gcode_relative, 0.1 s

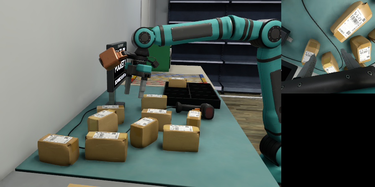R 629 500 963, 6 19 -98, -97 26 0, 70. Camera 143 1335 1219, 46 -85 -26, -88 -48 2

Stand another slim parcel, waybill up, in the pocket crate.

G91 G1 X8.0 Y23.2 Z-0.2 A0.4 B0.0 C2.2 S70.5
